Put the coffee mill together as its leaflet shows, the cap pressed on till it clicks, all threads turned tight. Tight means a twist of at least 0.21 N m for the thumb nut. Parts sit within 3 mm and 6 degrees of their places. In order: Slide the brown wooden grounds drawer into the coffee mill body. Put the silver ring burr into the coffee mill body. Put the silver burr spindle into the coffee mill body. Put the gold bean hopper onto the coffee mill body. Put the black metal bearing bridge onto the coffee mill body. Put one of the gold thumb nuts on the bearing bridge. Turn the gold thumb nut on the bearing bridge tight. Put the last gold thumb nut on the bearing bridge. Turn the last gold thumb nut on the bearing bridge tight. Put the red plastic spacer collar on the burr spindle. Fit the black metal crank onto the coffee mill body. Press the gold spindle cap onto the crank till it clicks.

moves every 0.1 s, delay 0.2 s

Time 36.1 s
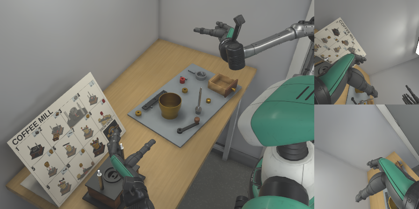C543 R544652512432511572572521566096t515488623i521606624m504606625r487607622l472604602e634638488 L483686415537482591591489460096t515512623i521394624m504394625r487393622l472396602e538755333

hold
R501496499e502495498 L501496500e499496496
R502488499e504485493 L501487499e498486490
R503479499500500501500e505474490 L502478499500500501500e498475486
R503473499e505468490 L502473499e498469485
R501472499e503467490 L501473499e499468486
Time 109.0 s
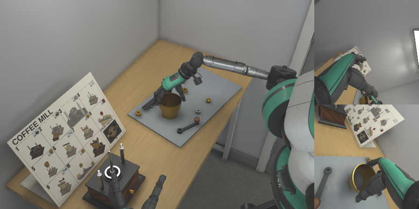C543 R514748522500600500401500483096t515488623i524606624m506606626r490540566l479539559e617702502 L489670368506482598599489492096t515512623i521394624m504394625r487393622l472396602e571734299

Rt500508501i500492501m500492499
Rt500505501i500495501m500499500
Rt500509502m500498501r500501498l500501499
Rt501517504i499495502m500494502r500500497l501500497
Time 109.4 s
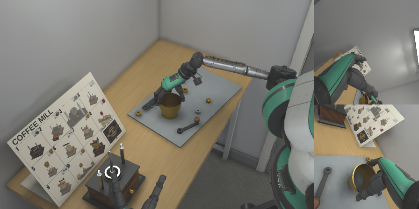C543 R514748522500600500401500484096t515490624i524602625m506602625r490540566l479539559e617702502 L489670368506482598599489492096t515512623i521394624m504394625r487393622l472396602e571734299

Rt501519504i499492503m500491501l501501497
Rt501522503i499487503m500487500r500500497
Ri499485503r500500497l501501498
R500500500m500488500r500500497l500500498
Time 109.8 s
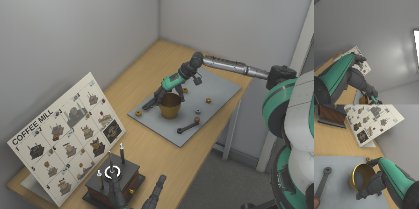C543 R514748522500600500401500484096t515493624i524605625m506602626r490540563l479539557e617702502 L489670368506482598599489492096t515512623i521394624m504394625r487393622l472396602e571734299

R500497500m500489500r500500497l500500498
R501493500
R500488499r500501497l500501498
R500485499
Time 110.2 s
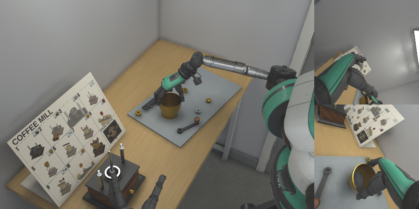C543 R514748522500600500401500484094t515492624i524602625m506601626r490540560l479540554e617702502 L489670368506482598599489492096t515512623i521394624m504394625r487393622l472396602e571734299

R500483500
R500484500r499501498l500501498
R500489500
hold
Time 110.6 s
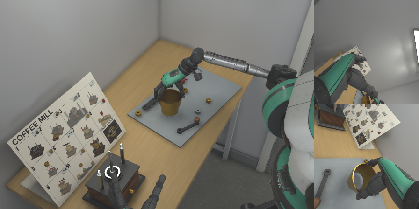C543 R514742522500600500401500484094t515493624i524602625m506601626r491541558l479541552e617701503 L489670368506482598599489492096t515512623i521394624m504394625r487393622l472396602e571734299

Rt500522503r500502499
hold
R500498499500500501500
R500490497503500503500
R499481493506500506500
R494473484509500510500
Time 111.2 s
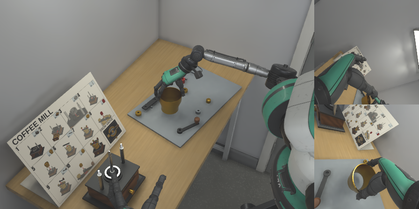C543 R514740522499600500401500484094t515492624i524602625m506601626r490543556l478542551e617701503 L489670368506482598599489492096t515512623i521394624m504394625r487393622l472396602e571734299

R490469475511500513500
R484467466509500513500e507504496
R481468461506499511500e500499501
R478470458503499509500e491495505
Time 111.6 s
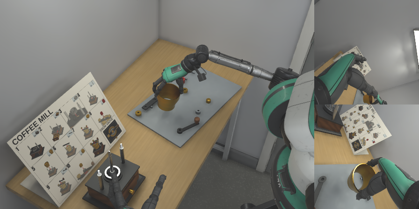C543 R511730516486598512402488483094t514492624i524602625m506601626r490543556l478542551e621704500 L489670368506482598599489492096t515512623i521394624m504394625r487393622l472396602e571734299

R477472457500499507500e486489509
R476472457498499505500e479483512
R476474456497499503500e474479513
R476474456497499503500e472472513
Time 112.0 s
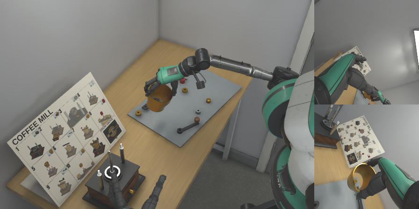C543 R502718500473595517405476481094t514492624i524602625m506601626r490543556l478542551e618702502 L489670368506482598599489492096t515512623i521394624m504394625r487393622l472396602e571734299

R476475455496498503500e472463513
R476477455496498502500
R475477455496499502500
R475477455496499502500
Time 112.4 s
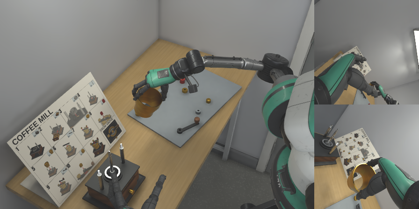C543 R492707481469594513406472481094t514492624i524602625m506601626r490543556l478542551e607690508 L489670368506482598599489492096t515512623i521394624m504394625r487393622l472396602e571734299

R475478454496499501500
R474479454496499500500
R474480453495499499500
R473482452495499497500e460453473
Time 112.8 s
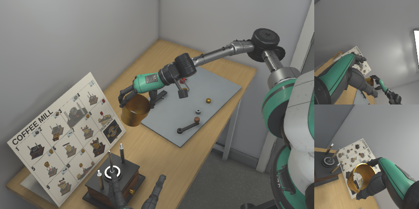C543 R482699462468594508407470481094t514492624i524602625m506601626r490543556l478542551e592664509 L489670368506482598599489492096t515512623i521394624m504394625r487393622l472396602e571734299

R472484452496499495500
R472488453497499490500
R473493455497499485500
R477502463498499482500
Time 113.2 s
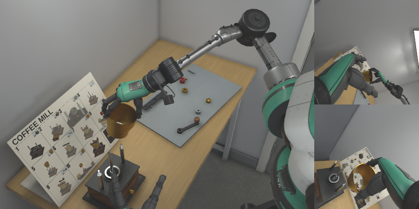C543 R471692443473596502405474482094t514492624i524602625m506601626r490543556l478542551e575642497 L489670368505482598599489492096t515512623i521394624m504394625r487393622l472396602e571734299

R483514473499500483500e461505470
R491529486500500489500e472517486
R497540496500500495500e484518497
R500543501
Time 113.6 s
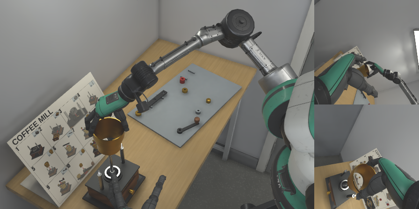C543 R462693427497600500402497482094t514492624i524602625m506601626r490543556l478542551e558636481 L488670368505482598599489492096t515512623i521394624m504394625r487393622l472396602e571734299

R501542501
R501539500
R500535500
R500525500
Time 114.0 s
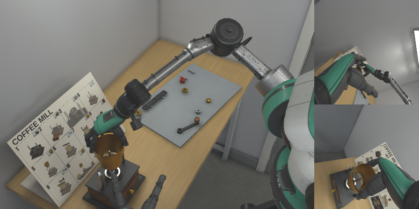C543 R462711426501600500402501482094t514492624i524602625m506601626r490543556l478542551e552642480 L489670368506482598599489492096t515512623i521394624m504394625r487393622l472396602e571734299

R501516500
R501511500t501521503i498488502m501489500
R501510500
R500506500
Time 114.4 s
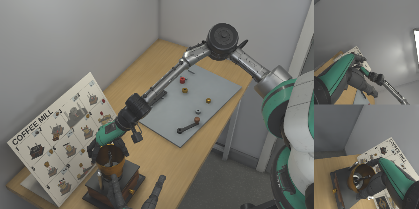C543 R462722426501600500402501482094t514492624i524602625m506601626r490543556l478542551e550645479 L488670368506482598599489492096t515512623i521394624m504394625r487393622l472396602e571734299

hold
hold
hold
R501499500501500501500
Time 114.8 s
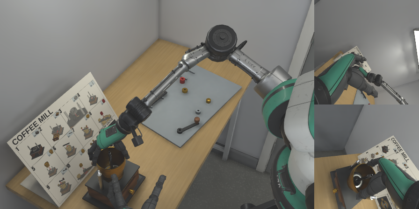C543 R462725426501600500402501482094t515492624i524601625m506601626r490543556l478542551e549646479 L488670368506482598599489492096t515512623i521394624m504394625r487393622l472396602e571734299

R500501500503500501500
R500503500504500501500
R500504500
R500504500
R500504500
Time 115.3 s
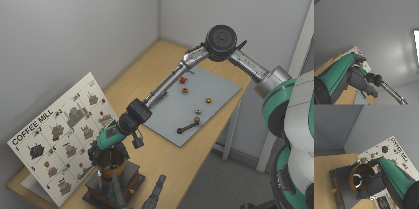C543 R462726426500600504402500482094t515492624i524601625m506601626r490543556l478542551e548646478 L489670368506482598599489492096t515512623i521394624m504394625r487393622l472396602e571734299

R501504500
R501504500
R500504500
R500504500
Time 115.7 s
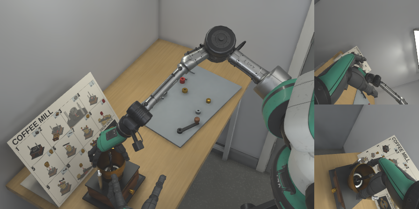C543 R462728426500600504402500482094t515492624i524601625m506601626r490543556l478542551e548646477 L489670368506482598599489492096t515512623i521394624m504394625r487393622l472396602e571734299

R500503500t499521503
hold
hold
hold
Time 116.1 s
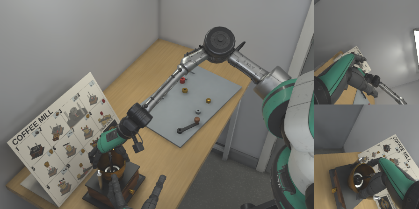C543 R462730426500600504402500482094t515492624i524601625m506601626r490543556l478542551e547647477 L489670368506482598599489492096t515512623i521394624m504394625r487393622l472396602e571734299

R500499500
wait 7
Rt501514503i499493502m501493501
Rt500504501i500498501m500498500
Rt500499500i500501500m500501500
Rt500499500i500501500m500501500
Rt500499500i500501500m500502500
Rt500499500i500501500m500502500
R501498500t500498499i499502499m500503500
R501490500
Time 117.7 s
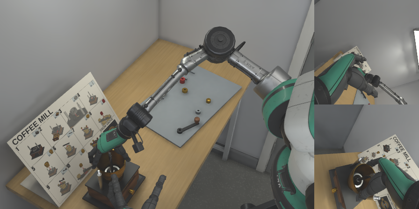C543 R462729426500600504402500482096t514488623i524605625m506603626r490543556l478542551e547647477 L489670368506482598599489492096t515512623i521394624m504394625r487393622l472396602e571734299

R502481501500500501500t501502501i499500500m500497500r500497510l501498509
R506474505499502507500t501509502i501501500m500491500
R513471511498505513500t501514502m500489500
R521472522497507516500t501515501m500489500r500500503
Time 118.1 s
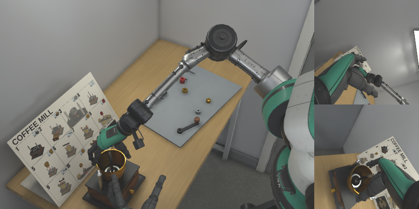C543 R462724427498600504402499482096t514488623i523603625m506603626r490541561l479540555e549645478 L488670368506482598599489492096t515512623i521394624m504394625r487393622l472396602e571734299

R526474531497508516500t500511500m500489500
R529479539498509514500t500510500m500489500
R530483544499510510500t500512500m500488500
R529489549500510506500t500513500m500488500e551532536
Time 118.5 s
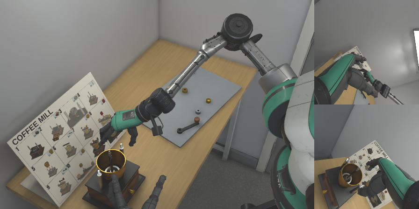C543 R470713436476597502403476493076t515505625i524605625m506588626r490540566l479539560e563643490 L489670368506482598599489492096t515512623i521394624m504394625r487393622l472396602e571734299

R527493551501510503500t500505499i499495501m500498499e549541530
R525498552501510501500t500510498i499489502m500496498r500500497l500500498
R523502552501511500500t500501500i500495501m500497500r499500500l500499500
R522506553502511499500t500501500i500493499r500500501
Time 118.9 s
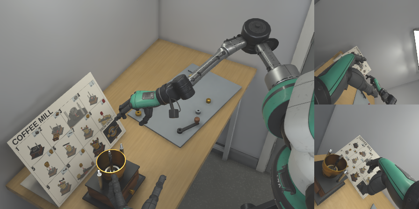C543 R481708456467594505406467506058t515517624i524601626m506578625r490540566l479539560e583656505 L489670368506482598599489492096t515512623i521394624m504394625r487393622l472396602e571734299

R521510554502510499500t500499501i500492499l500500501e537559501
R518513555502510499500i500491499e533553495
R516516555502511499500i500490500e529542492
R514518554501511499500i500488500e524532491
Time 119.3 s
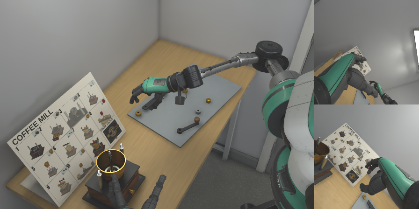C543 R490710478467594511408466520048t515519624i523590625m506574626r490540566l479539560e601680510 L489670368506482598599489492096t515512623i521394624m504394625r487393622l472396602e571734299

R513521553501511499500i500488500
R510522552501511499500t500505499i500499500m500497499r500500499
R508523551501511499500t501513497i500499499m500493498r500500497l500500498
R507526550500510499500t500500499i500499500m500499500r500500499l501500500
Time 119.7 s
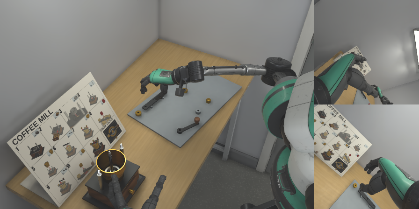C543 R495718500470594517412466533041t515520625i523577625m506574626r490540566l479539560e612695506 L489670368506482598599489492096t515512623i521394624m504394625r487393622l472396602e571734299

R505529549498510498500t500495501i500495500m500503501r500500501l500500501e503503498
R503531547497510497500l500500501e496495502
R500533545495510495500m500502500
R498536542492510492500
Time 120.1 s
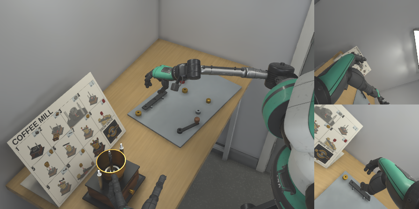C543 R497729521475595519417469546038t515522624i523575625m506573625r490540566l479539560e615699504 L489670368506482598599489492096t515512623i521394624m504394625r487393622l472396602e571734299

R497534537490509490500
R496528527490507490500
R496523517491505491500e468454510
R498518512493504493500e465439506
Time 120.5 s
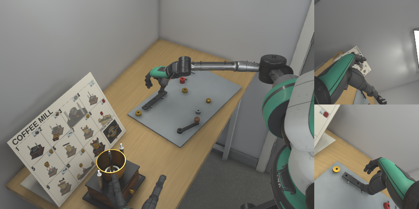C543 R497744537489599509421486560040t515520625i523574625m506574625r490540566l479539560e608693507 L489670368505482598599489492096t515512623i521394624m504394625r487393622l472396602e571734299

R499516508495503495500e465443500
R499510504e473464497
R499507500499501499500e487487498
hold
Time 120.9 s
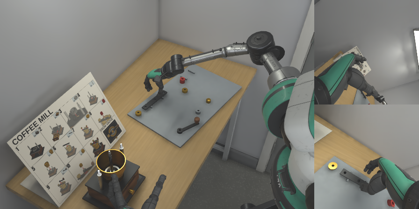C543 R497752541499600500423499564040t515520625i523574625m506574625r490540566l479539560e594671509 L489670368506482598599489492096t515512623i521394624m504394625r487393622l472396602e571734299

hold
hold
R501506499
R502514499
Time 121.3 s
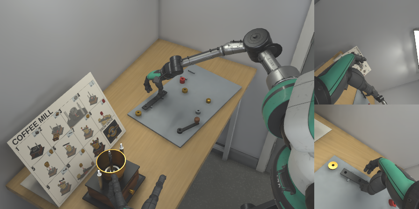C543 R497753541499600500424500565040t515520625i523574625m506574625r490540566l479539560e591668509 L489670368506482598599489492096t515512623i521394624m504394625r487393622l472396602e571734299

R502519499500499499500
R501520499
R501517499
R501513500
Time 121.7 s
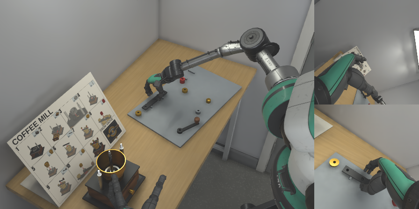C543 R497759541500600500423500564040t515520625i523574625m506574625r490540566l479539560e588667508 L489670368506482598599489492096t515512623i521394624m504394625r487393622l472396602e571734299

R500506500
R500502500
hold
Rt500504500i500498500m500498500
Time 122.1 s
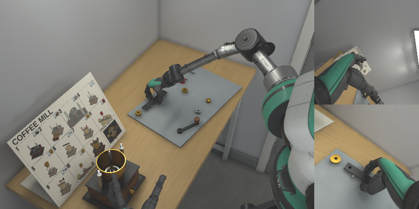C543 R498764541500600500423500564040t515520625i523574625m506574625r490540566l479539560e583666507 L489670368506482598599489492096t515512623i521394624m504394625r487393622l472396602e571734299

Rt500509500i500492500m500492500
Rt500513500i500489500m500488500
Rt500511500i500488500m500488500
Rt500503499i500499500m500499500r500500499
Rt500508497i500498499m500498498r500500498l500500498
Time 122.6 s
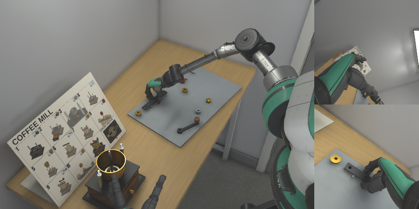C543 R498764541500600500423500564025t515527625i523567625m506567625r490540566l479539560e583666507 L489670368506482598599489492096t515512623i521394624m504394625r487393622l472396602e571734299

Rt501514495i499496498m500496497r500500497l501500497
Rt501514496m500494497r500500497
R500499500t501513496i499493498m500493497r500500497l501501497
R500496500r500500497
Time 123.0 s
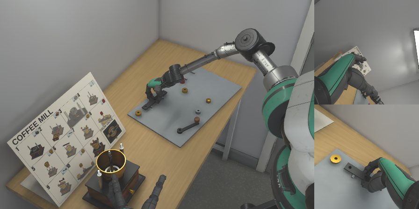C543 R498764541500600500423500564020t515530624i524565625m506565625r490540564l479539558e583666507 L489670368506482598599489492096t515512623i521394624m504394625r487393622l472396602e571734299

R500492500r500500497l500500498
R500488500r500500497l500500498
R501485500
R501484500r500501497l500501498
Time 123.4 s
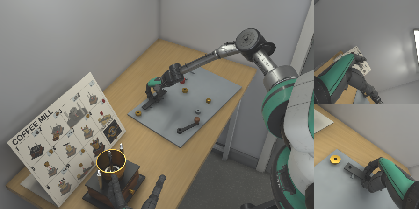C543 R498763541500600500423500564020t515531624i524565625m507565625r490540561l479540555e584666507 L489670368506482598599489492096t515512623i521394624m504394625r487393622l472396602e571734299

R500485499
R500490499
Rm499493498r499501499l500501498
R500499500
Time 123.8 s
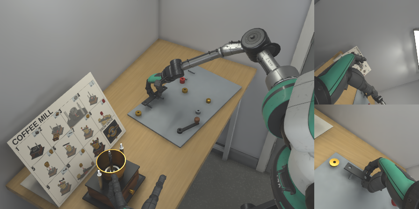C543 R498757541500600500423500564020t515531624i524565625m507565625r490541558l479541553e589667508 L489670368506482598599489492096t515512623i521394624m504394625r487393622l472396602e571734299

hold
R500497500r500501499
R500491499503500503500
R499484495506499506500e534544504
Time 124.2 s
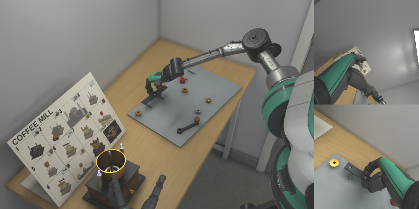C543 R498756541500600500423500564020t515531624i524565625m506565625r490542557l478542551e590668509 L489670368506482598599489492096t515512623i521394624m504394625r487393622l472396602e571734299

R493478486509499510500
R489474480511499513500
R482470472511498513500
R478470465509498512500
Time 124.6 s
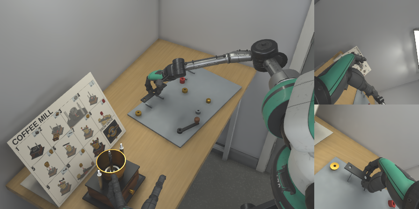C543 R496750539492599507423490563020t515530624i524565625m506565625r490542556l478542551e600682509 L489670368506482598599489492096t515512623i521394624m504394625r487393622l472396602e571734299

R475470460505498510500
R476473459502497507500
R481477464501498504500e484486502
R485482469500498503500e489509498
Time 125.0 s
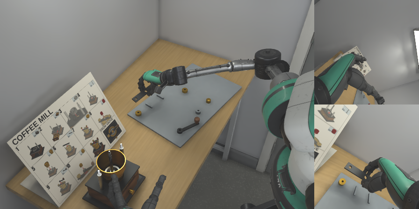C543 R487738525475595519425469559020t515530624i524565625m506565625r490542556l478542551e602687508 L489670368506482598599489492096t515512623i521394624m504394625r487393622l472396602e571734299

R485484470499498502500
R483481465498497502500
R482479458497497502500
R481478453497497502500
